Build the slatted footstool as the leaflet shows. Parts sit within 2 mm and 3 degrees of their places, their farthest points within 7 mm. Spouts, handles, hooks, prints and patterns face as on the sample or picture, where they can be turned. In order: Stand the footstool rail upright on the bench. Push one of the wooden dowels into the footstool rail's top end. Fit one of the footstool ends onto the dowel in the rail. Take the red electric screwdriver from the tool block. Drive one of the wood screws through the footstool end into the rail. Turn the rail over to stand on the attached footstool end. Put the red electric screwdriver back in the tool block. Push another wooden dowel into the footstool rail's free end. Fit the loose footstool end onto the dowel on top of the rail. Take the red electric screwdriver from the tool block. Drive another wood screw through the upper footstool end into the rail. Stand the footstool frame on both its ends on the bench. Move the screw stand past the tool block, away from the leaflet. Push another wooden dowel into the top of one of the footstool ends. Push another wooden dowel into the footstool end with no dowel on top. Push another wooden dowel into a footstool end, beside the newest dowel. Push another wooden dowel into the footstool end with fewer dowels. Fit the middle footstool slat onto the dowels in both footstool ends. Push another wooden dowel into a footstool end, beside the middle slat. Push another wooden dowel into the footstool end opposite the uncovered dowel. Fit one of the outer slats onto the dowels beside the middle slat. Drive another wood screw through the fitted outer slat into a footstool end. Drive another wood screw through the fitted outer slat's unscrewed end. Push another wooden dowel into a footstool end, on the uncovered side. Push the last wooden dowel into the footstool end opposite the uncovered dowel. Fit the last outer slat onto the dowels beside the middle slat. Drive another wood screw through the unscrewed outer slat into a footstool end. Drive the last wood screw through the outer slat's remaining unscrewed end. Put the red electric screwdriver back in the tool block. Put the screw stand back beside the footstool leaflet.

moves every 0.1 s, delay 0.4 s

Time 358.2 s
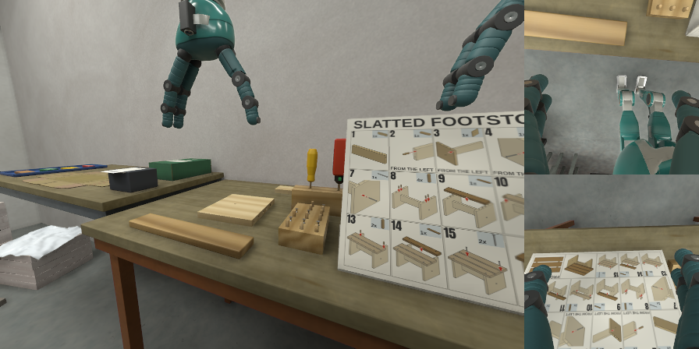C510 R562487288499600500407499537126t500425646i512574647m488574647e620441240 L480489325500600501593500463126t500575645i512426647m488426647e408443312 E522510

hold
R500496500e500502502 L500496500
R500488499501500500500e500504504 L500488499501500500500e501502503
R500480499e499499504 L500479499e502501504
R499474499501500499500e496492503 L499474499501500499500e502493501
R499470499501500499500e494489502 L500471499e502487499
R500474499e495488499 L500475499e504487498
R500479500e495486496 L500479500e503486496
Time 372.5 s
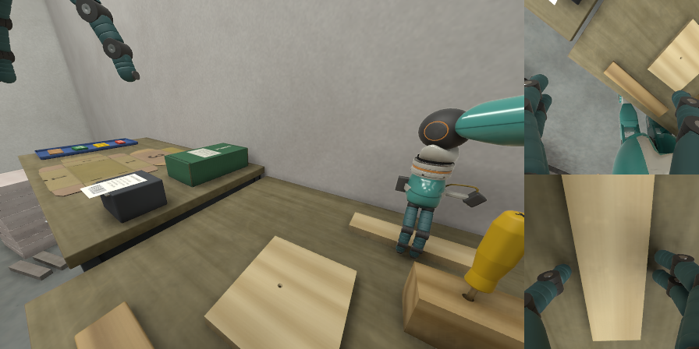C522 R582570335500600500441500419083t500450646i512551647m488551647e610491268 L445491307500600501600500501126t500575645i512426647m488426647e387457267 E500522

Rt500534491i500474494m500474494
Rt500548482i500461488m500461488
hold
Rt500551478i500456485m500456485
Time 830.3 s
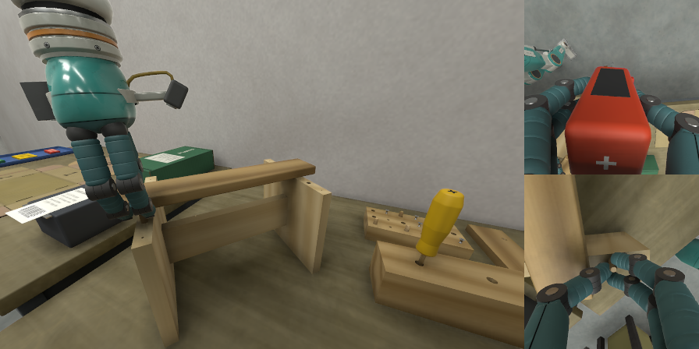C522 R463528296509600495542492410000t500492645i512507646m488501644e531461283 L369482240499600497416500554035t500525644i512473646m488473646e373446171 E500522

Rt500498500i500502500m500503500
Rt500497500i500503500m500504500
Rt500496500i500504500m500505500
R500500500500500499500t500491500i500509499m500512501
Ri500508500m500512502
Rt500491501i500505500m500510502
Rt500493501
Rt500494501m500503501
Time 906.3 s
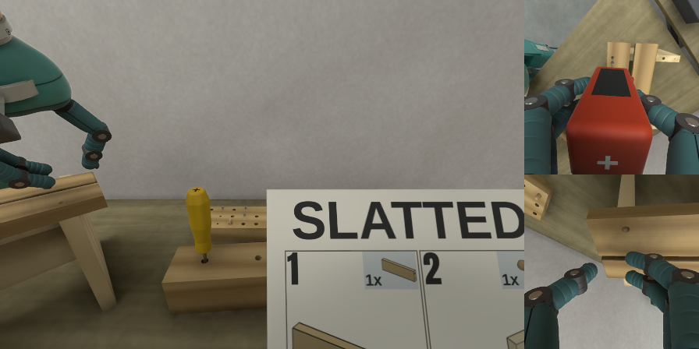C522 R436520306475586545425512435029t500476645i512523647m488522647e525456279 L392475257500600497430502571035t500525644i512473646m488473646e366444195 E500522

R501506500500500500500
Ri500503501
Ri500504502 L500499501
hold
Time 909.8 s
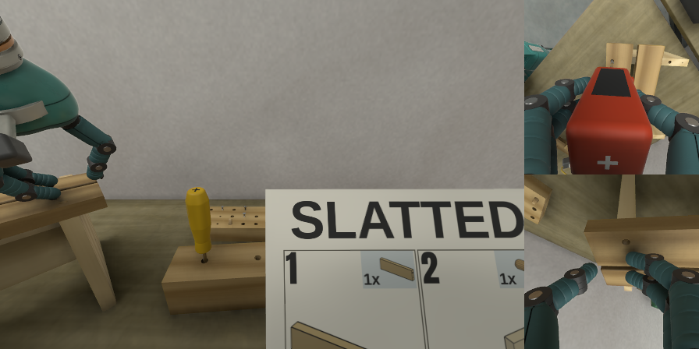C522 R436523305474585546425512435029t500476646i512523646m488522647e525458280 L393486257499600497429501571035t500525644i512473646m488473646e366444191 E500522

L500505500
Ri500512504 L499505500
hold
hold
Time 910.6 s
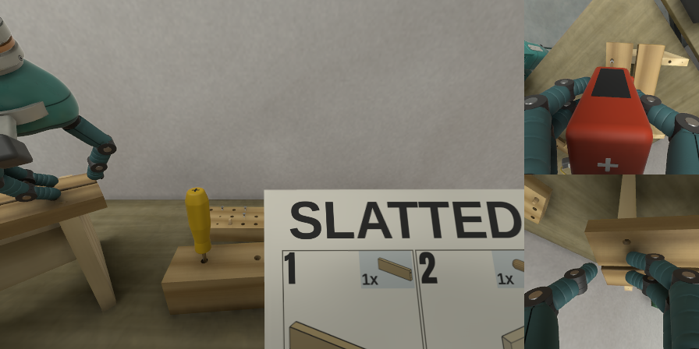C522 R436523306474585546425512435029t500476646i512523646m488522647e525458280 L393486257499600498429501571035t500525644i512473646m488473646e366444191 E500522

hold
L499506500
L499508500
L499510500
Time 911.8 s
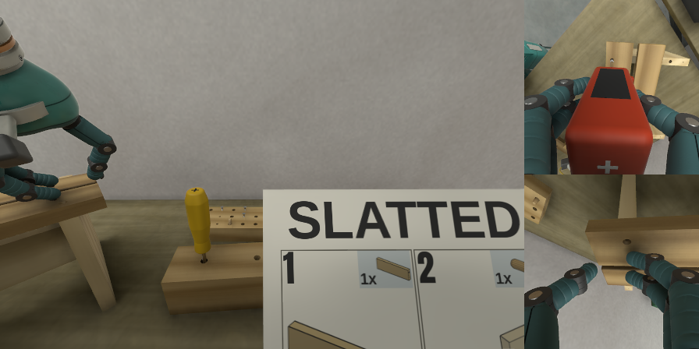C522 R436523306474585546425512435030t500476646i512523647m488522647e525458280 L393487257499600498429501570034t500525644i512473646m488473646e366444191 E500522

L498511500
hold
hold
hold
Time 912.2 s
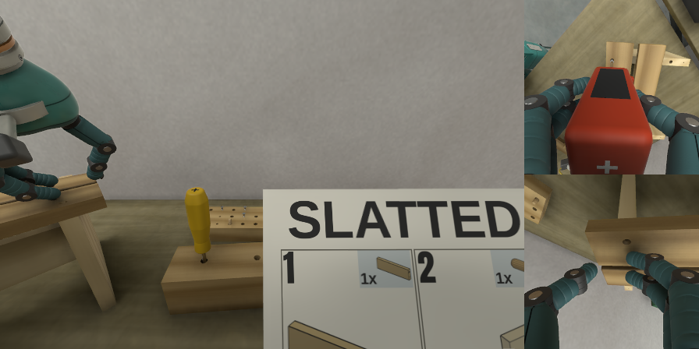C522 R436523306474585546425512435030t500476646i512523647m488522647e525458280 L393487257499600498429501570034t500525643i512473646m488473646e366444191 E500522

hold
hold
hold
L499510500
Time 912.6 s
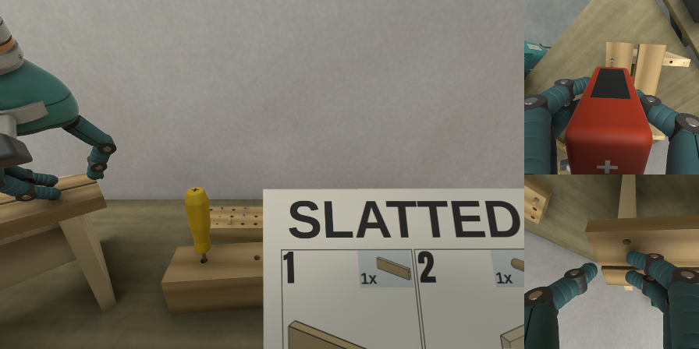C522 R436523306474585546425512435030t500476646i512523647m488522647e525458280 L393488257499600498429501570034t500525643i512473646m488473646e366444191 E500522

L499512500
Ri500511502 L498512500
L498513499
L498513499
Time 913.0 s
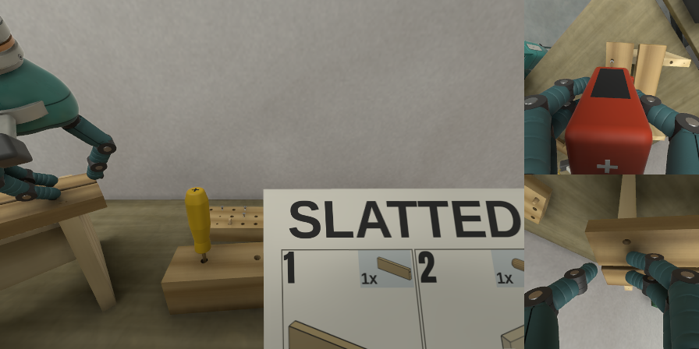C522 R436523306474585546425512435030t500476646i512523647m488522647e525458280 L393488257499600498429501570034t500525643i512473646m488473646e366444191 E500522

L498514500
hold
Ri500510503
L498514499
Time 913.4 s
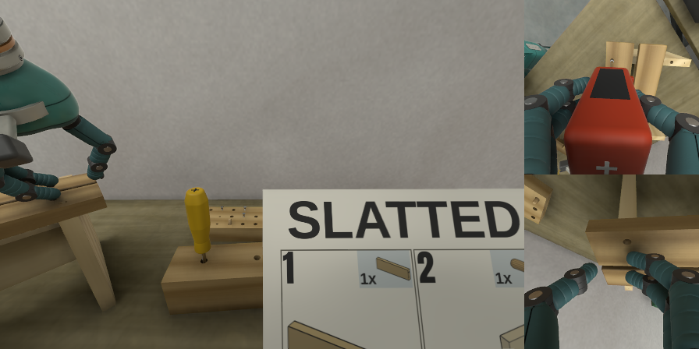C522 R436523306474585546425512435030t500476646i512524647m488522647e525458280 L393489257499600498429501570034t500525643i512473646m488473646e366444191 E500522

hold
hold
Ri500510503 L498514500
hold
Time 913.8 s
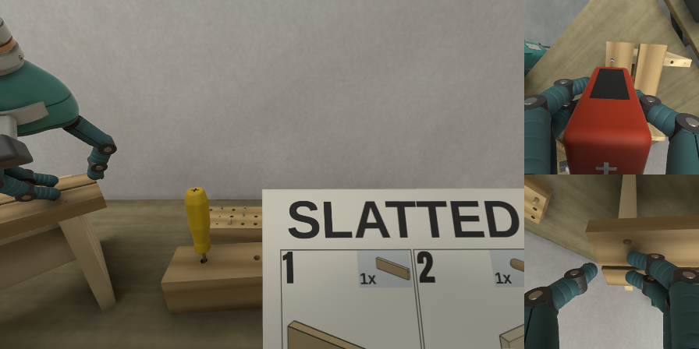C522 R436523306474585546425512435030t500476646i512524646m488522647e525458280 L393489257499600498429501570034t500524643i512473646m488473646e366444191 E500522

Ri500509503 L498514499
hold
L498514499
L498514500
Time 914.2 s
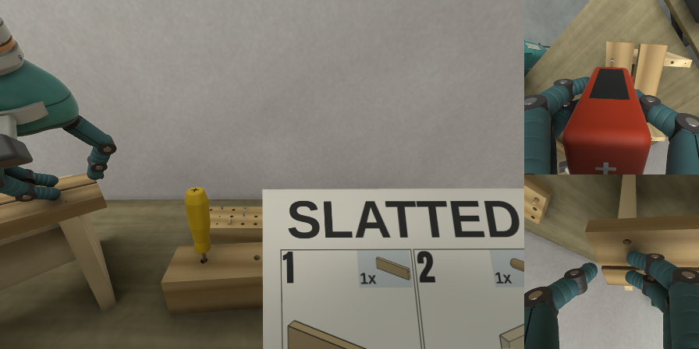C522 R436523306474585546425512435030t500476646i512524647m488522647e525458280 L393489257499600498428501570034t500524643i512473646m488473646e366444191 E500522

L498514500
L498514500
hold
Ri500509502 L498514500
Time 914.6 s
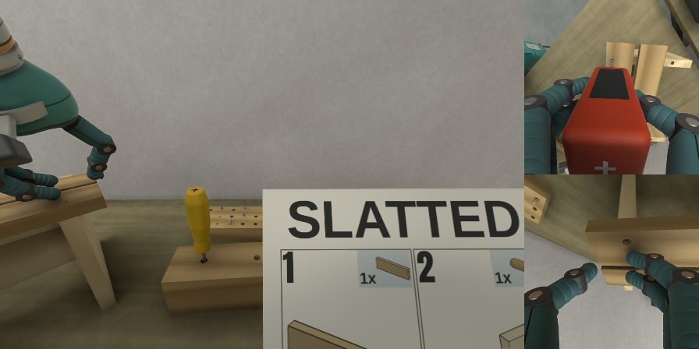C522 R436523306474585546425512435030t500476646i512523647m488522647e525458280 L393490257499600498428501570034t500524643i512473646m488473646e366444191 E500522

L498514500
L498514499
L498515499
hold
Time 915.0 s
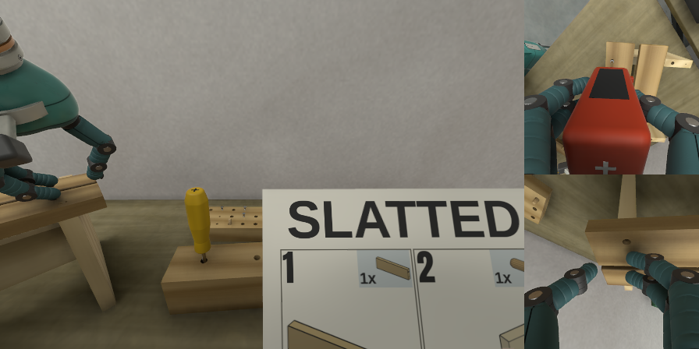C522 R436523306474585546425512435030t500476646i512523647m488522647e525458280 L393490257499600498428501570034t500524643i512473646m488473646e366444191 E500522

hold
hold
L498514500
L498514500
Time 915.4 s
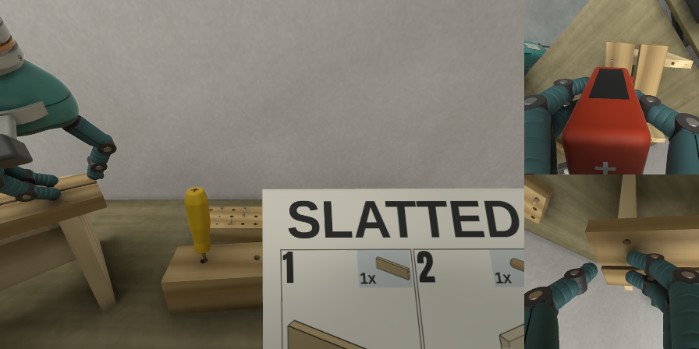C522 R436523306474585546425512435030t500476646i512523647m488522647e525458280 L393490257499600498428501570034t500524643i512473646m488473646e366444190 E500522

L498515500
hold
hold
hold
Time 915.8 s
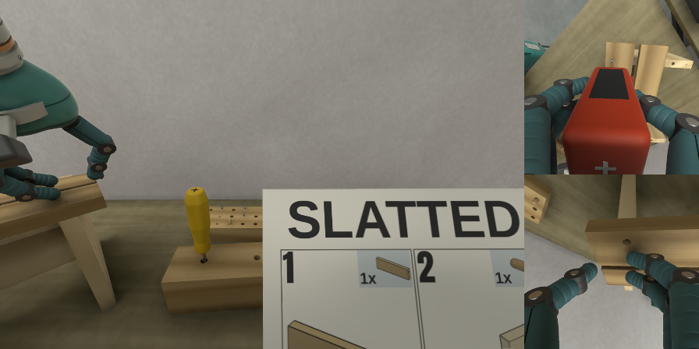C522 R436523306474585546425512435030t500476646i512523647m488522647e525458280 L393491257499600498428501569034t500524643i512473646m488473646e366444190 E500522

hold
L498515499
hold
Ri500508503
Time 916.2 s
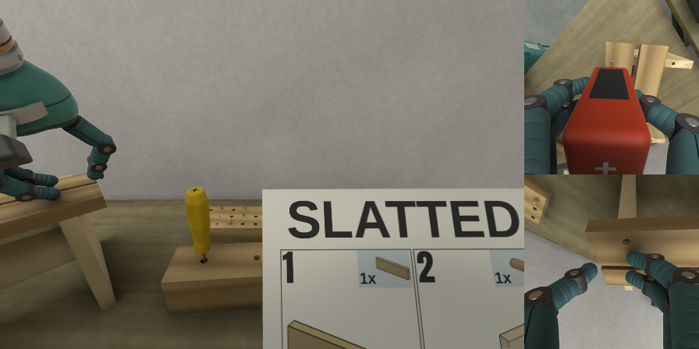C522 R436523306474585546425512435030t500476646i512523647m488522647e525458280 L393491257500600498428501569034t500524643i512473646m488473646e366444190 E500522

hold
L498515500
hold
hold
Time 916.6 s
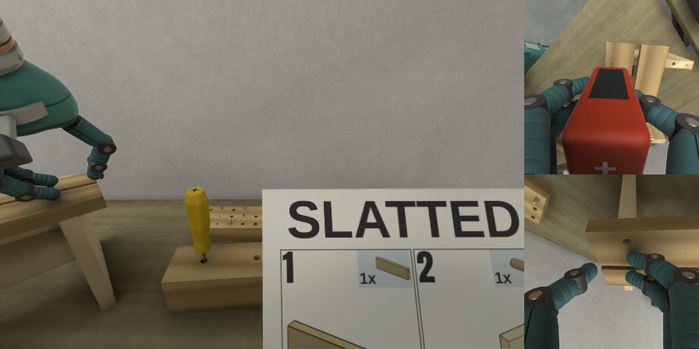C522 R436523306474585546425512435030t500476646i512523646m488522647e525458280 L393491257500600498428501569034t500524643i512473646m488473646e366444190 E500522

hold
L498515499
Ri500509502
hold
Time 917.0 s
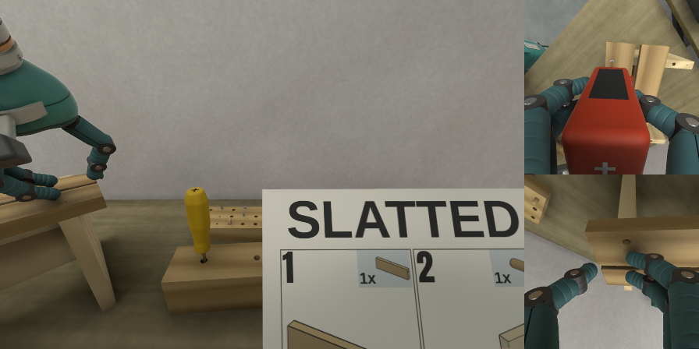C522 R436523306474585546425512435029t500476646i512523647m488522647e525458280 L393492257500600498428501569034t500524643i512472646m488473646e366444190 E500522

hold
L498515500
hold
hold
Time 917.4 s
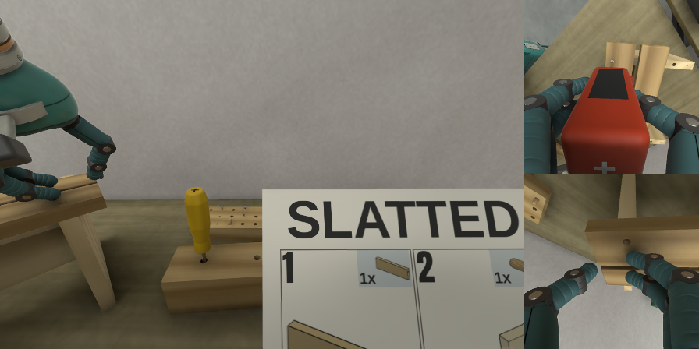C522 R436523306474585546425512435029t500476646i512523647m488522647e525458280 L393492257499600498428501569034t500524643i512472646m488473646e366444190 E500522

R498507500
Ri500508502 L498515500
hold
hold
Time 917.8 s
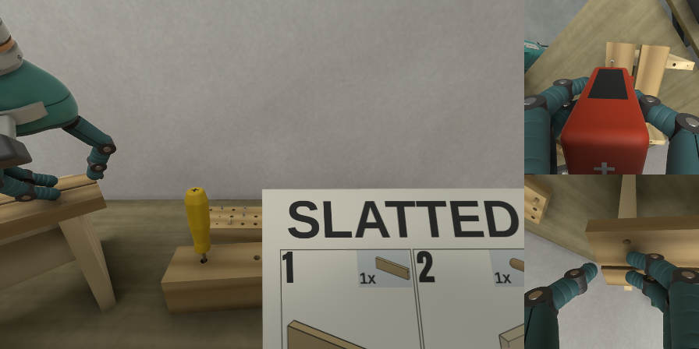C522 R436523306474585546425512435030t500476646i512523647m488522647e525458280 L393492257499600498428501569034t500524643i512472646m488473646e366444190 E500522

L498515499
hold
hold
L498515500
hold
hold
Ri500509503
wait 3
L498516500
hold
hold
L498513499
L498509500
L498505500
L498500500
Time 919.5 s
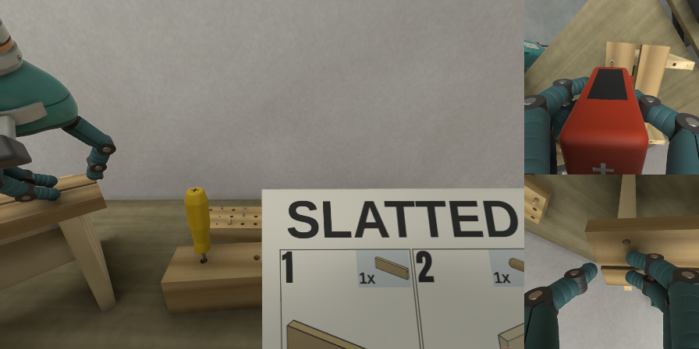C522 R436523306474585546425512435029t500476646i512523646m488522647e524458280 L393492257499600498428501569034t500524643i512472646m488473646e366444190 E500522

L499494500
L499488501
Ri500511503 L500485501
L500487501
L499492501
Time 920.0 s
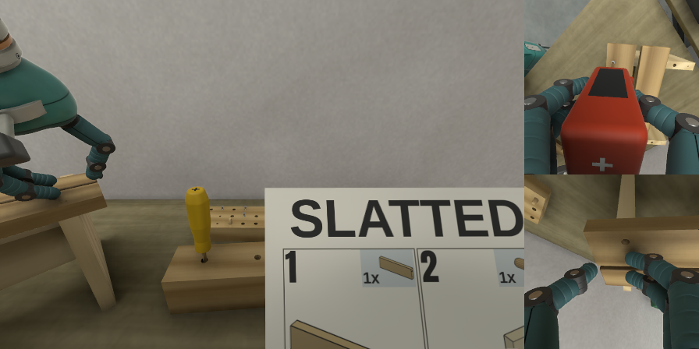C522 R436523305474585546425512435029t500476646i512522646m488522647e525458280 L393491257499600497428501570034t500524643i512472646m488472646e367444190 E500522

Ri500511503
L500500501
hold
hold
